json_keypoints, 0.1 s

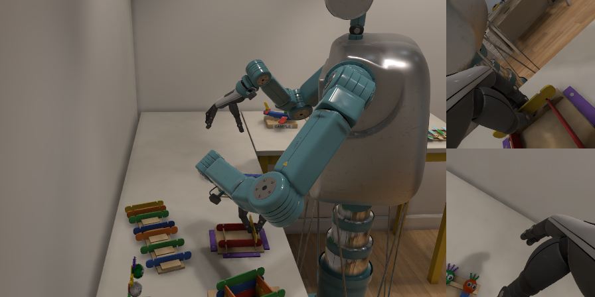R 457 -122 952, 0 0 -100, 100 0 0, 96, tips 15 -12 123, 21 106 124, 4 106 125. L 268 227 798, -5 -3 -100, 93 37 -6, 0, tips 16 -39 124, 24 -53 126, 6 -53 125. Base. Camera 56 1287 1508, 25 -88 -40, -96 -28 2
{"right": {"points": [456.7, -122.0, 1071.7, 398.6, -122.0, 951.7, 514.6, -122.0, 951.6], "thumb": [15.0, -12.0, 123.1], "index": [21.2, 105.6, 124.3], "middle": [4.0, 106.3, 125.3]}, "left": {"points": [274.8, 230.4, 918.0, 277.7, 231.0, 797.6, 259.1, 223.7, 798.8], "thumb": [15.8, -39.5, 124.2], "index": [24.1, -53.1, 125.5], "middle": [6.3, -53.2, 125.1]}, "base": [0.0, 0.0, 0.000]}

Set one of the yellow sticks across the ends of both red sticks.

{"right": {"points": [456.9, -121.9, 1071.8, 398.8, -121.9, 951.8, 514.8, -121.9, 951.7]}, "left": {"points": [274.8, 229.4, 909.5, 278.1, 230.0, 789.1, 258.9, 222.5, 790.3], "thumb": [16.2, -49.4, 121.0], "index": [22.8, -48.0, 123.7], "middle": [6.0, -49.4, 123.4]}}
